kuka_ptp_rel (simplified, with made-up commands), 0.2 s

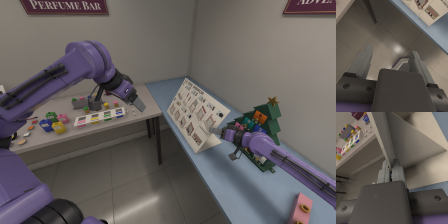R joints 78 43 94 95 -69 -26 14, 621 -16 1002, 44 80 -40, 63 -60 -50, 8. L joints 155 77 63 120 -38 -110 64, 439 299 1199, 45 -12 -88, -25 -97 0, 72. Torso joints 740. Base. Camera 130 33 1468, 72 30 -62, 38 -93 0

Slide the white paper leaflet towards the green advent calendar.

R: PTP_REL {A1 -0.79, A2 5.64, A3 0.27, A4 5.71, A5 -0.12, A6 0.35, A7 -0.18}
R: GRIP(7.7)
